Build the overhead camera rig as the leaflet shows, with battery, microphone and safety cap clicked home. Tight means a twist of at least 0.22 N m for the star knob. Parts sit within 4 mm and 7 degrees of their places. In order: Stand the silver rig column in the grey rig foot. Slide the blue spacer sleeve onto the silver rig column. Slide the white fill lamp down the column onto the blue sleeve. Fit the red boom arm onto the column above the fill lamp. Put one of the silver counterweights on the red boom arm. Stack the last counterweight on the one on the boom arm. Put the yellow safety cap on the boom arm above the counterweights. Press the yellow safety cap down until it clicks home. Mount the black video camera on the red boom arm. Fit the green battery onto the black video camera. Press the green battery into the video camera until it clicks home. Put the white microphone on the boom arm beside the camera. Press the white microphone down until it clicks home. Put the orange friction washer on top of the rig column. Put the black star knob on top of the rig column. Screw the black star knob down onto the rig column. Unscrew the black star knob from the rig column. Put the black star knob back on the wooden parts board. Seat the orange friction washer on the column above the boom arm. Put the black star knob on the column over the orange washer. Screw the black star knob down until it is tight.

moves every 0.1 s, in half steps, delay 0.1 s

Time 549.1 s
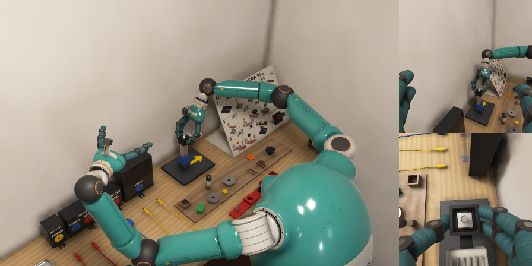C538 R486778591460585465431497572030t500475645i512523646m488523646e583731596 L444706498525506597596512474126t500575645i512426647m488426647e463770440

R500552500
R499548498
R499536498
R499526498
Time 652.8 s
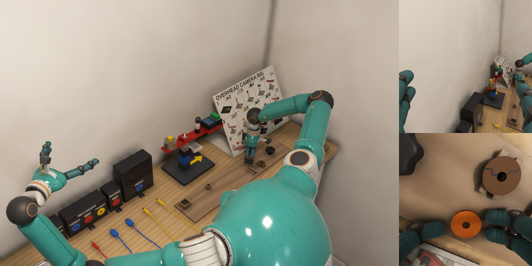C538 R560822612500600500473500404046t500468629i512530630m488530630e615725580 L407707479526506596596511474126t500575645i512426647m488426647e426770421

Rt500507500i500495500
Rm500495500
Ri500495500m500496500
Rt500502500i500495500m500496500
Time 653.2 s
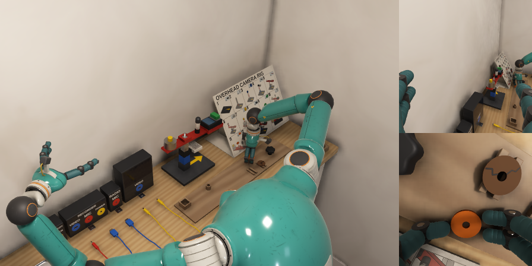C538 R560822612500600500473500404036t500474629i512527630m488527630e615725580 L407708480526507596596511474126t500575645i512426647m488426647e426770421

Rm500496501
Rt500502501i500496501m500496501
Rt500503501i500496501m500496501
Rt500503500i500495500m500495500
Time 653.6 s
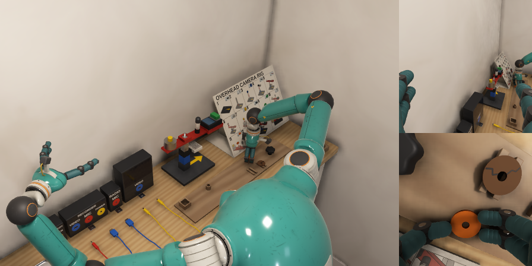C538 R560822612500600500473500404030t500475629i512522630m488523630e615725580 L407707480526506596596511474126t500575645i512426647m488426647e426770421

R502504499t500499500i500500499m500495500
Rt500499500i500499500m500499500
Rt500502499i500498499
R503502501t500504499i500497499m500499499
R503494501
R500482500i500497499m500497499
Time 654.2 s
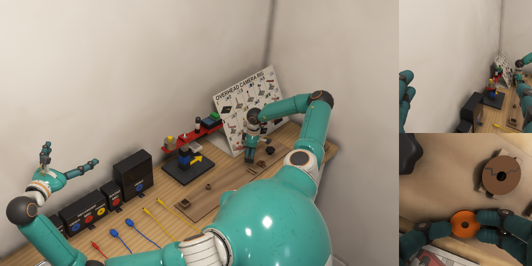C538 R560822612500600500474500404027t500476629i512520630m488520630e615725580 L407707480526506596596511474126t500575645i512426647m488426647e426770421

R488458497500494500500i500496499
R475438494501488502500
R465420490501482502500
R458410488500478500500
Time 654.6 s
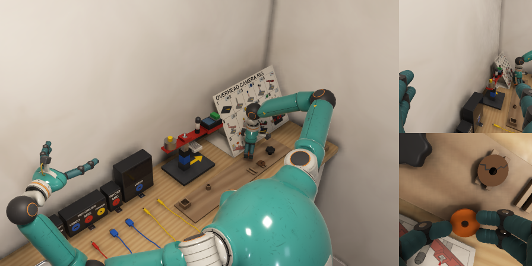C538 R559816612500600500476500403027t500476630i512520631m488519630e617722579 L408707480526507596596511474126t500575645i512426647m488426647e426770421

R455404487500476500500e488470497
R452404486498476501500
R452402486498476501500
R454406486500478500500
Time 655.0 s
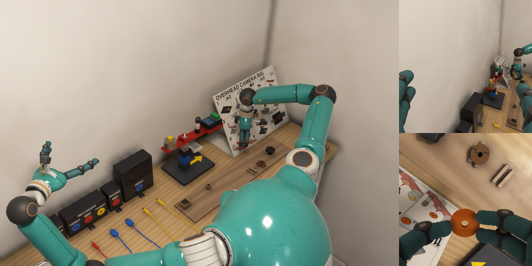C538 R548793608498600500495500400027t500476630i512520631m488519630e615717578 L408707480526506596596512474126t500575645i512426647m488426647e427770421

R453404488501478502500
R453404488498476501500
R452404486498476501500
R450406485500476500500e458468499
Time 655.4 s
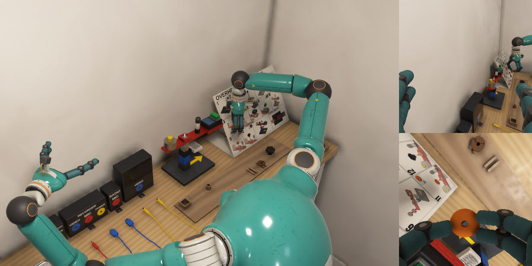C538 R538772605497600500513500401027t500476630i512520631m488519630e609712579 L407707480526507596596511474126t500575645i512426647m488426647e427770421

R444410483501476502500e451466498
R435420481501474502500e438470499
R421440476500474500500e421474500
R407460474498474501500
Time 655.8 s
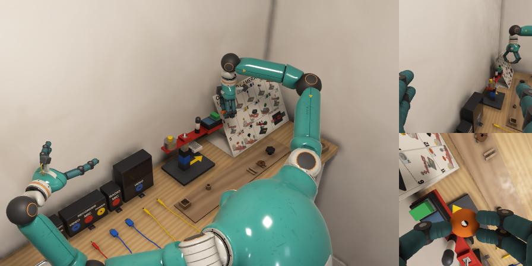C538 R528754602496600499529500404027t500476630i512520631m488519630e598705578 L407707480526507596596511474126t500575645i512426647m488426647e427770421

R399482471498474501500
R397492470501476502500
R398504469501476502500
R401512470499476503500t500504498m500498500
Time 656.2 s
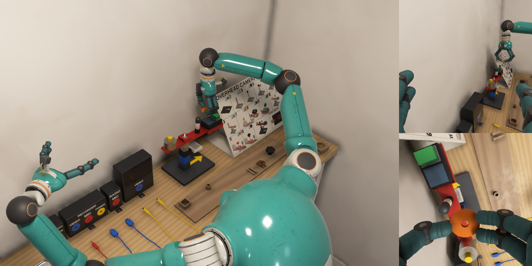C538 R507746595496600498548500412027t500476630i512520631m488519630e577702578 L407707480526507596596511474126t500575645i512426647m488426647e427770421

R416534474499478503500
R434556479501480502500
R459570488501484502500
R482576495499486503500
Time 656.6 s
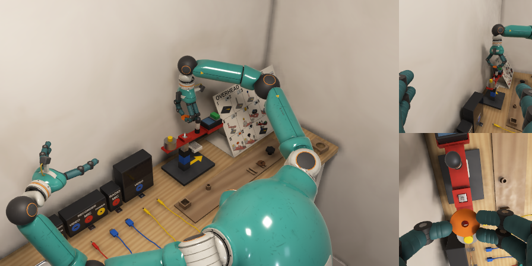C538 R486753589496600497564500423027t500476630i512520631m488519631e560706575 L407707480526507596596511474126t500575645i512426647m488426647e427770421

R496570500499490503500e505524511
R500554500498494501500
R502528499
hold
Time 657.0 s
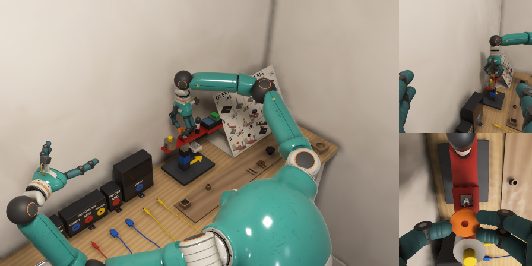C538 R483768588495600496569500428027t500476630i512520631m488519631e559712577 L408707480526507596596511474126t500575645i512426647m488426647e427770421

hold
hold
R509504509
R518508516501500497500
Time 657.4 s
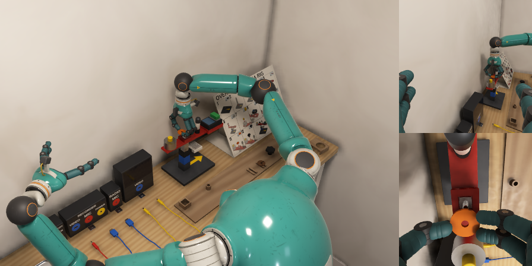C538 R483769588495600496570500428027t500476630i512520631m488519631e559712578 L407707480526507596596511474126t500575645i512426647m488426647e427770421

R514512511
R505512502
R500512500
R500512500
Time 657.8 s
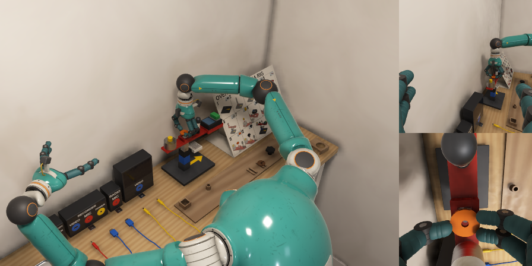C538 R486771590496600496570500428027t500476630i512520631m488519631e561713578 L407707480526507596596511474126t500575645i512426647m488426647e427770421

R500516500
R500522500
R500526500
R500528500
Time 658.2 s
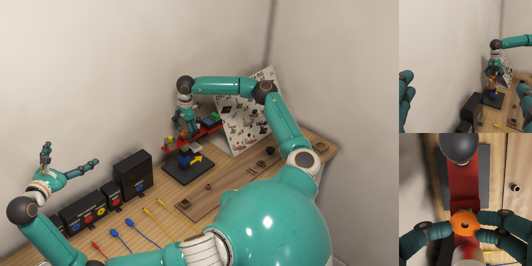C538 R486773590496600496570500428026t500476629i512520630m488518630e561714579 L408707479526506596596511474126t500575645i512426647m488426647e427770421

Rt500502500i500498500m500498499
R502502499t500502500i500498500m500498499
Rm500498500
Rt500502500i500498500m500498500
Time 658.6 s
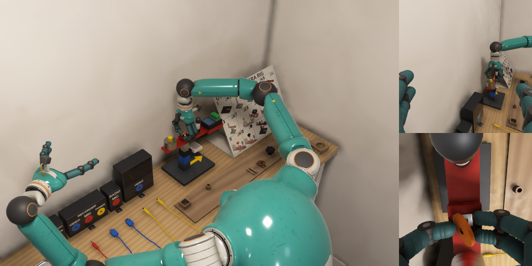C538 R486776590497600496570500428019t500481628i512516630m488516629e561716579 L408707480526506596596511474126t500575645i512426647m488426647e427770421

hold
Rt500498501i500503501m500503501
R500500500t500492501i500510501m500510501
Rt500487501i500515501m500515501
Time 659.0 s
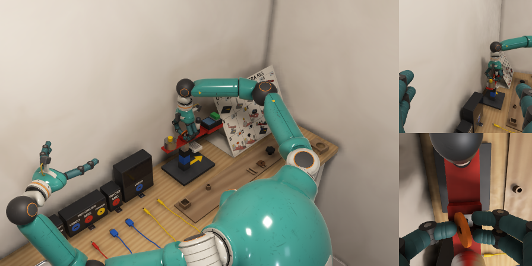C538 R486776590497600496570500428018t500481629i512516630m488516630e561716579 L407707480526507596596511474126t500575645i512426647m488426647e427770421

Rt500488501i500513500m500514500
Rt500490501i500509500m500511500
Rt500497500i500504500m500505500
Ri500501500m500501500
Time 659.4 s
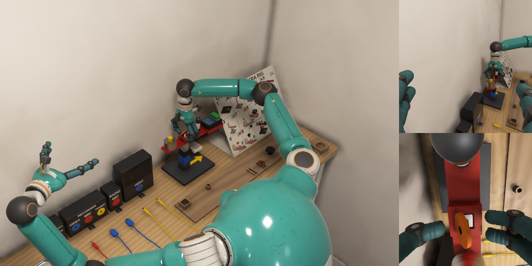C538 R486777590497600496570499428047t500467630i512530631m488532630e561716579 L407708480526507596596511474126t500575645i512426647m488426647e427770421

Rm500499501
Rt500501500
R500496500m500499500
R501478502
R501456502
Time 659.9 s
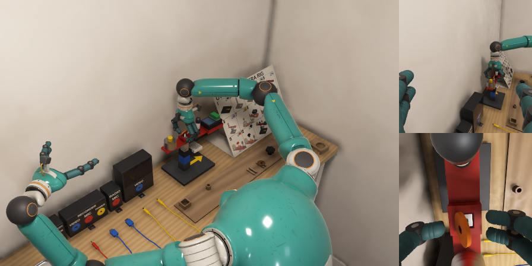C538 R486776590497600496570499428046t500468629i512531631m488531631e561715579 L407707480526507596596511474126t500575645i512426647m488426647e427770421

R501448502
R501454502
R500472500
hold
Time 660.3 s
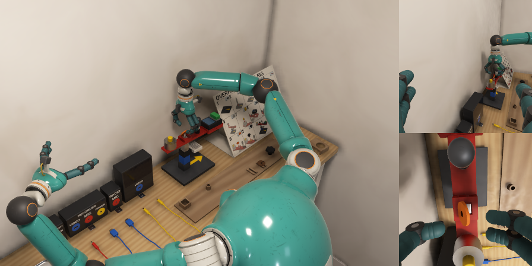C538 R486766590496600496570500428046t500468629i512531631m488531630e561712578 L407707480526506596596511474126t500575645i512426647m488426647e427770421

hold
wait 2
Rt500495506i500505506m500505506
Rt500485513i500518514m500518514
Rt500471516i500533515m500533515
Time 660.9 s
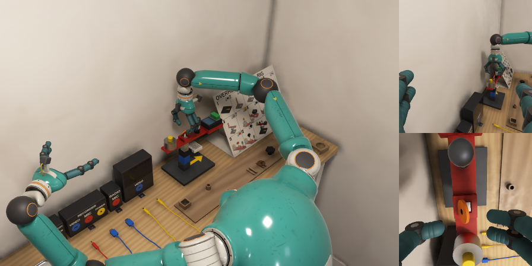C538 R486765590497600496570500428052t500465633i512534635m488534634e561711578 L407707480526507596596511474126t500575645i512426647m488426647e427770421

Rt500466510i500535509m500535509
Rt500474503
Rt500485499i500511500m500511500
hold
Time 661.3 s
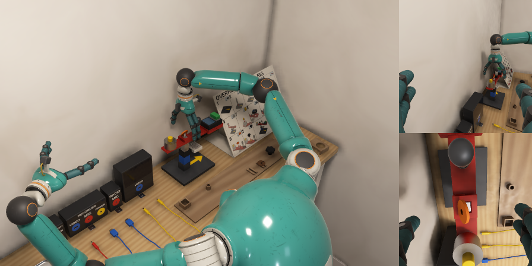C538 R486765590497600496570500428126t500429646i512572647m488572647e561711578 L407707480526507596596511474126t500575645i512426647m488426647e427770421

Ri500501500
R500496500t500505500i500495500m500495500
R501476502500496500500t500513500i500488500m500488500
R506452504503492501500i500489500m500489500
